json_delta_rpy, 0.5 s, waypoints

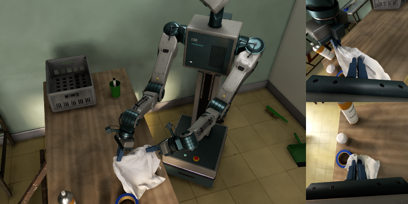R 881 -220 215, 45 -13 -88, -64 -74 -21, 3. L 794 -103 230, 15 -84 -52, -87 14 -47, 3. Camera 1558 217 1298, -68 -27 -68, -37 93 0

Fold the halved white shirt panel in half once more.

{"right": {"position": {"x": 49.1, "y": 17.1, "z": 77.8}, "rotation": {"roll": 5.0, "pitch": -9.3, "yaw": -9.0}, "grip": 0.04}, "left": {"position": {"x": 81.4, "y": 37.3, "z": 78.2}, "rotation": {"roll": 2.5, "pitch": -15.4, "yaw": 3.6}, "grip": 0.05}}
